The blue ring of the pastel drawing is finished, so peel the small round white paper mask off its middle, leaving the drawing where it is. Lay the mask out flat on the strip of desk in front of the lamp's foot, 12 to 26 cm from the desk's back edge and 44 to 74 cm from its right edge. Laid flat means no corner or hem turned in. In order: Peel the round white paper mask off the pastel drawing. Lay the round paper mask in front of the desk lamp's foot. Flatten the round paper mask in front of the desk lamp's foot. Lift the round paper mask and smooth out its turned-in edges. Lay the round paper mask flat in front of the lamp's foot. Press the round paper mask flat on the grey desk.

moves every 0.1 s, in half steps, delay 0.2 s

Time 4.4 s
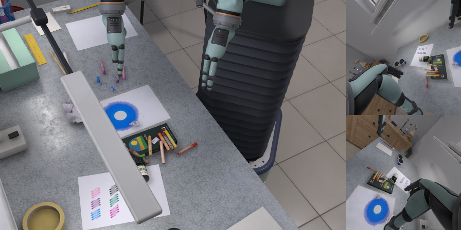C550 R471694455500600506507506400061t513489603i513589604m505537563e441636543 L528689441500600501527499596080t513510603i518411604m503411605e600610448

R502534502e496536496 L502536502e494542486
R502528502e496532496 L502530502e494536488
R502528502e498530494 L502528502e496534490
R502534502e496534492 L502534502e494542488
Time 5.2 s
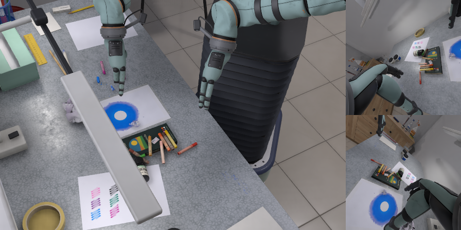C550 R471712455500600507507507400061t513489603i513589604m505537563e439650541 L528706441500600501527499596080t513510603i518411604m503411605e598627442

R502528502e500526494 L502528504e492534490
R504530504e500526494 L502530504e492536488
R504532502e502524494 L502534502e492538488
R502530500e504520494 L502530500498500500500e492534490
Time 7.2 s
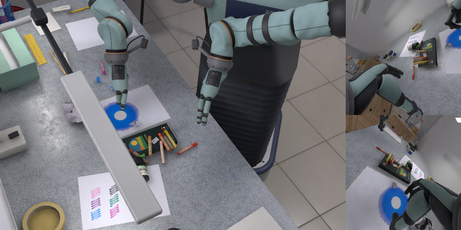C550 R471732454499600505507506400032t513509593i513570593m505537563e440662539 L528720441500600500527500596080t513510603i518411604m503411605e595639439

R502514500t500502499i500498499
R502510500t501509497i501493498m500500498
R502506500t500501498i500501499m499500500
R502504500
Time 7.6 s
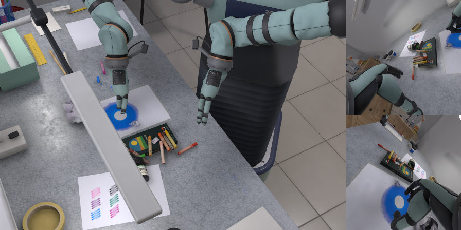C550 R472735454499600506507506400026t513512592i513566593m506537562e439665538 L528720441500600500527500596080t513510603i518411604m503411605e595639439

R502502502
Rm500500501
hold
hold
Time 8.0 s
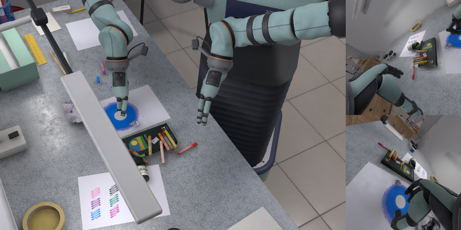C550 R472736454499600505507505400028t513511591i513568591m505537562e438666537 L528720441500600500527500596080t513510603i518411604m503411605e595639439

hold
R502500506
R504502510
R504502512
R500502506
R498502498
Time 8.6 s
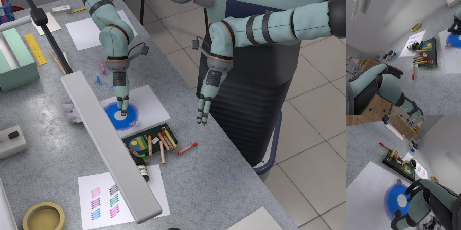C550 R472737456499600505507505400028t513511591i513568591m505537562e439665538 L528720441500600500527500596080t513510603i518411604m503411605e595639439

R498504496
R498504496
R500502496
R500502494
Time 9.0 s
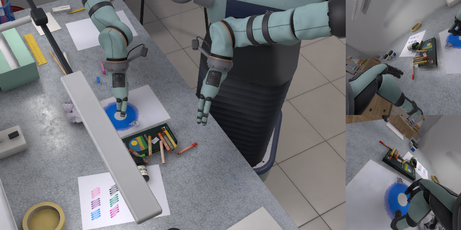C550 R471739455499600506507506400028t513511591i513568591m505537562e438667537 L528720441500600500527500596080t513510603i518411604m503411605e595639439

R498504494
R498504496
R498502496
R500502496
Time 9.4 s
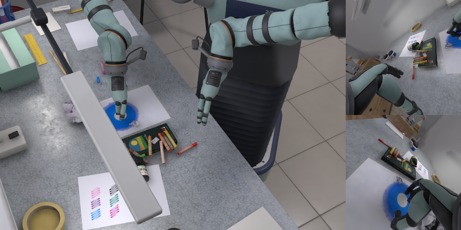C550 R471740453499600506507506400028t513511591i513568591m505537562e438670536 L528720441500600500527500596080t513510603i518411604m503411605e595639439

R500504494
R498504494
R498504496
R498504496
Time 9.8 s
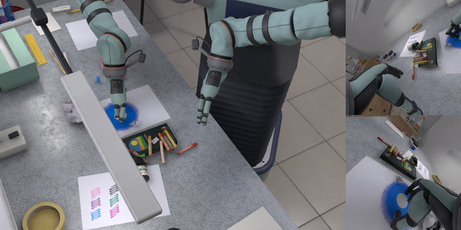C550 R470742452499600506507506400028t513511591i513568591m505537562e437672535 L528720441500600500527500596080t513510603i518411604m503411605e595639439

R498502496
R498504496
R498504496
R502498502
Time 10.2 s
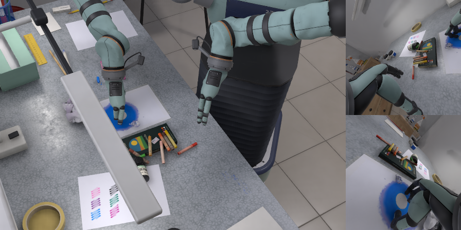C550 R469742450499600505507505400027t513511591i514565590m505537562e437674535 L528720441500600500527500596080t513510603i518411604m503411605e595639439

Ri498504502
Ri498504502
Ri499504502
Ri499505502
hold
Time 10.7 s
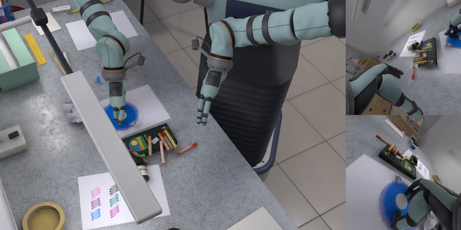C550 R470742450499600505507505400027t513511591i513566591m505537562e437674535 L528720441500600500527500596080t513510603i518411604m503411605e595639439

R500500502i499505502
R500502504
R500504506i498506502
R500504508
R500504508i499505502
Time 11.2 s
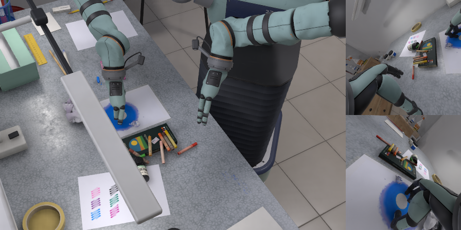C550 R470742451499600505507505400028t513511591i513567591m505537562e437673535 L528720441500600500527500596080t513510603i518411604m503411605e595639439

R498506508
R498506508
R500506508i499501502
R500506510
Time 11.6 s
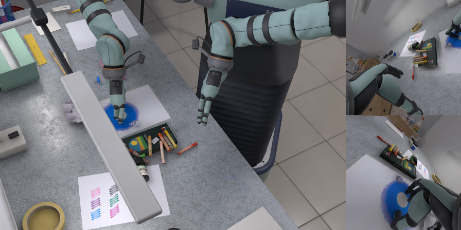C550 R470742452499600504507504400030t513511591i513571591m505537562e437672536 L528720441500600500527500596080t513510603i518411604m503411605e595639439

R498506510i499499503
R498506510i499497503
R498506512i500496502
R498506512i500494502
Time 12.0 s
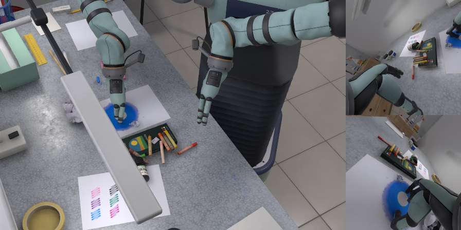C550 R470742453499600504507504400031t513511591i512573592m505537562e438671537 L528720441500600500527500596080t513510603i518411604m503411605e595639439

R498508510i500492501
Ri500491501
Ri501490501
Ri501489500
Ri501489500
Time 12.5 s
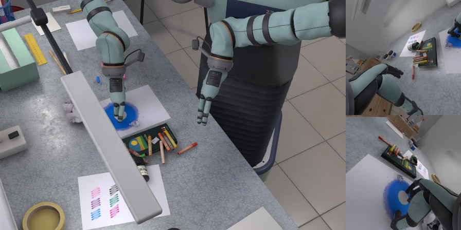C550 R469742453499600504507504400031t513511591i512573592m505537562e438669537 L528720441500600500527500596080t513510603i518411604m503411605e595639439

R500506510i501488500
R500506512
Ri501489500
hold
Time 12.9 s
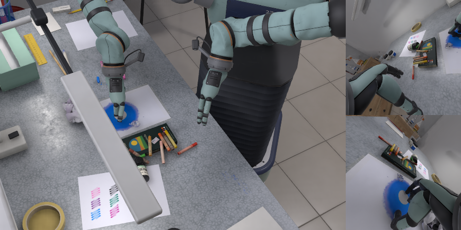C550 R469742454499600504507504400029t513511591i513569592m505537562e438669537 L528720441500600500527500596080t513510603i518411604m503411605e595639439

hold
hold
R500504504i501493500
hold
R502500504i500495500
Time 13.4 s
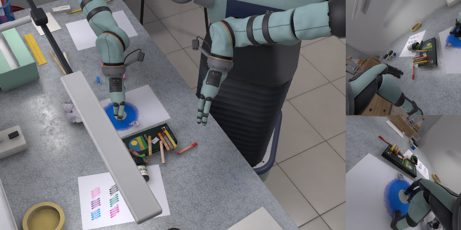C550 R469742454499600504507504400027t513511591i513566591m505537562e438669537 L528720441500600500527500596080t513510603i518411604m503411605e595639439

R502494502i500496500
R502484498
R502478496i500498499
R504482496500500500500i499503500
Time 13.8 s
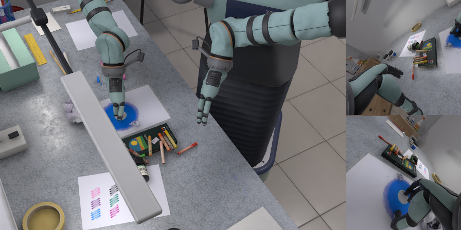C550 R469742454499600505507505400026t513511591i513563592m505537562e438669537 L528720441500600500527500596080t513510603i518411604m503411605e595639439

Ri499505500
Ri499505500
R500498502
R502498502t500502500i500497500
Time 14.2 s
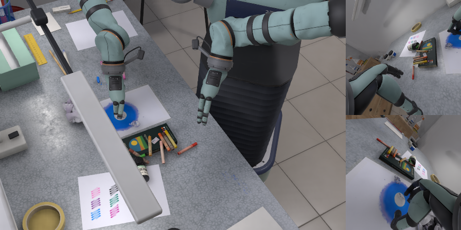C550 R469739453499600505507505400027t513511591i513565591m505537562e438669537 L528720441500600500527500596080t513510603i518411604m503411605e595639439

R508498496t501505500i501495500
R512498488
R508500486t501504500i501495500
R504502488i500495500
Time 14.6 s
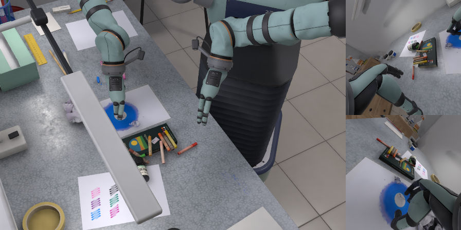C550 R470739452500600505507505400023t513514591i514563591m505537562e437671535 L528720441500600500527500596080t513510603i518411604m503411605e595639439

R504504492
R502506496t500498500i500499500
R502506500t500504499i501494498m500500499
R502504504t500501500i500499500m501500500
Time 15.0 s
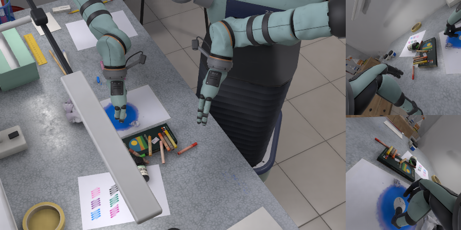C550 R471741449500600505507506400018t514517591i514558591m505537562e437675534 L528720441500600500527500596080t513510603i518411604m503411605e595639439

R502502504t500504500
R502500504t500505499i500497499m500500499
Rt501502500i500501500m499500500
hold
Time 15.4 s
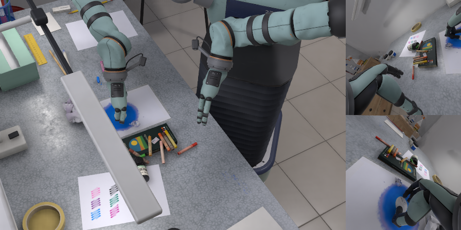C550 R471742449500600505507505400015t514519591i514557591m506537562e437676534 L528720441500600500527500596080t513510603i518411604m503411605e595639439

Rt500499500m500500501
hold
hold
R502496506
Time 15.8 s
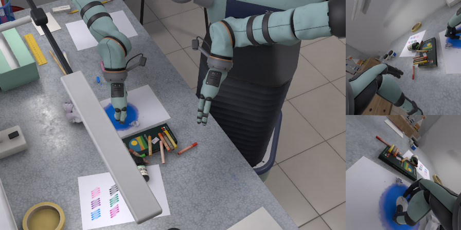C550 R471742449500600505507505400013t514521590i514557591m505537562e437676534 L528720441500600500527500596080t513510603i518411604m503411605e595639439

R502496508
R502496508
R502498508
hold
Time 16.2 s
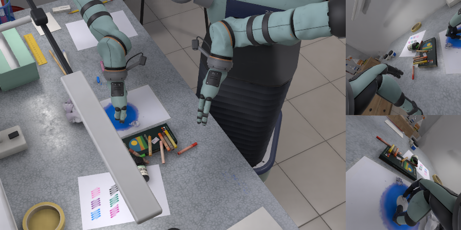C550 R471742450500600505507505400013t514521590i514557591m505537562e437675535 L528720441500600500527500596080t513510603i518411604m503411605e595639439

R502496504
R502494504
R502494504
R502494504
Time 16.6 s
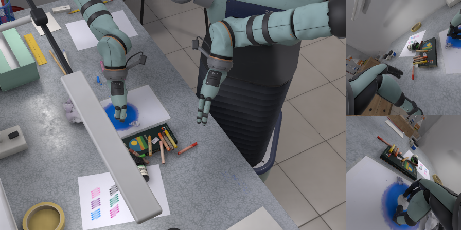C550 R471742451500600505507505400013t514521590i514557591m505537562e437674535 L528720441500600500527500596080t513510603i518411604m503411605e595639439

R502494504
R502494504
hold
hold
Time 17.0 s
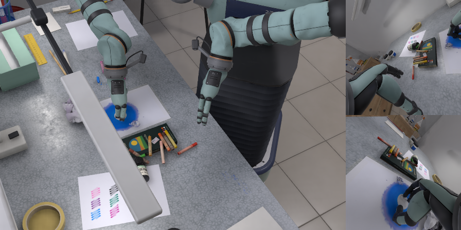C550 R471741452500600505507505400014t514521590i514558591m505537562e437673535 L528720441500600500527500596080t513510603i518411604m503411605e595639439

R500496498
R500494492
R500494490498502498500
R496492492
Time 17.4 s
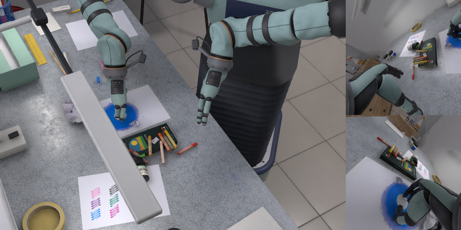C550 R470741451500600505507505400014t514521590i514558591m505537562e437673535 L528720441500600500527500596080t513510603i518411604m503411605e595639439

R490492494500500500500
R488492496
R490494498
R492496500
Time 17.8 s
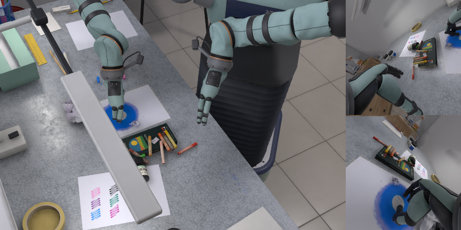C550 R468740449501600505506505400014t514521590i514558591m505537562e437674535 L528720441500600500527500596080t513510603i518411604m503411605e595639439

R496496500
R498496502
hold
hold
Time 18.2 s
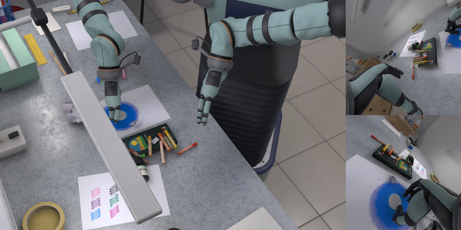C550 R467740449500600505506505400014t514521590i514558591m505537562e437673535 L528720441500600500527500596080t513510603i518411604m503411605e595639439

hold
R512498522
R519498540500498502500
R517502536
R512506526
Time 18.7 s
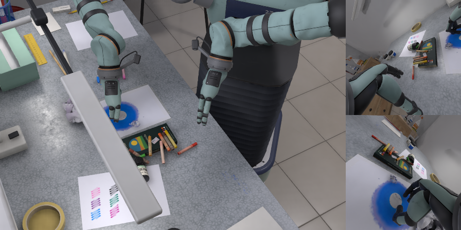C550 R468740452500600505507505400014t514521590i514558591m505537562e438669537 L528721441500600500527500596080t513510603i518411604m503411605e595639439

R506504514
hold
hold
hold
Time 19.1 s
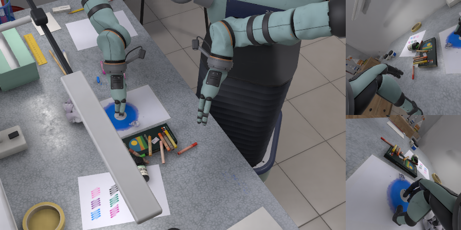C550 R470742456500600505507505400014t514521590i514558591m505537562e439666538 L528720441500600500527500596080t513510603i518411604m503411605e595639439

hold
R502498498
R502500496
R502500494
R502500494
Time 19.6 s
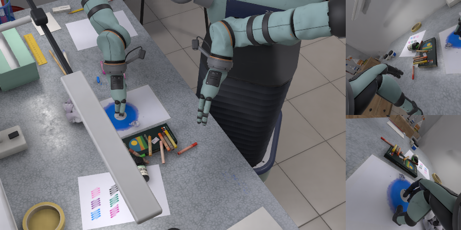C550 R470742456500600505507505400014t514521590i514558591m505537562e438668538 L528720441500600500527500596080t513510603i518411604m503411605e595639439

R504500496
R504500496
R502500494i499502501
R502500494
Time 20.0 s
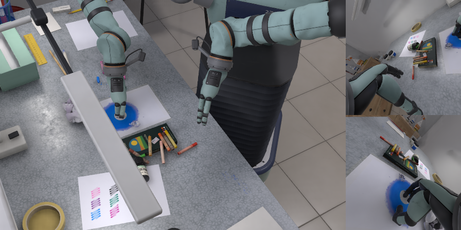C550 R470742454500600505507505400013t514521590i515556590m505537562e438670537 L528720441500600500527500596080t513510603i518411604m503411605e595639439

R502498494i499504502
R502500492
R502500492i499505502
R502500494i499506503
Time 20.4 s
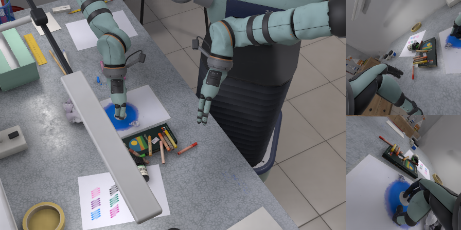C550 R470743453500600505507505400012t514521590i515555590m505537562e437673536 L528720441500600500527500596080t513510603i518411604m503411605e595639439

R502500494i499507503
R502500492
R502500492i498508503
R502500494i498508504
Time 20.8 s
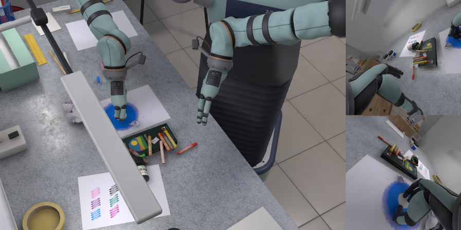C550 R470743451500600505507505400012t514521590i515555590m505537562e437675535 L528720441500600500527500596080t513510603i518411604m503411605e595639439

R502500496i498508504
hold
Ri498508503
hold
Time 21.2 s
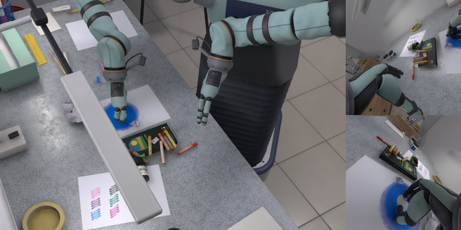C550 R471742450500600505507505400013t514521590i514557591m505537562e437675534 L528720441500600500527500596080t513510603i518411604m503411605e595639439

Ri498509503
R502502496
R502502494502502500500
R500502492
R500500492i498509503
R500496494
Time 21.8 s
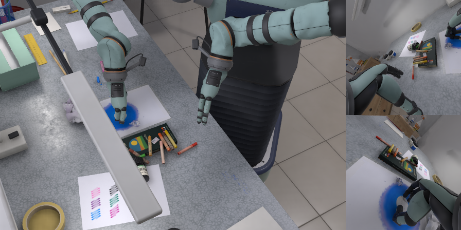C550 R471742449500600505507505400013t514521590i514557591m505537562e436677533 L528720441500600500527500596080t513510603i518411604m503411605e595639439

R498492494i498509503
R492490498
R488490502i499503501
R488492504i500498500
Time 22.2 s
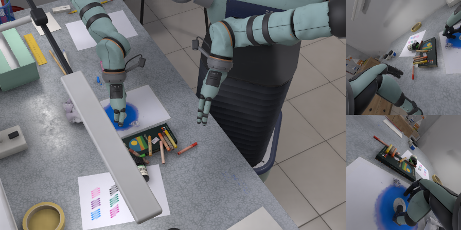C550 R470741448500600505507505400017t514521590i513565594m505537562e436677533 L528721441500600500527500596080t513510603i518411604m503411605e595639439

R490494504500500502500i501493498
Ri501493497
R500496502i501495498
hold
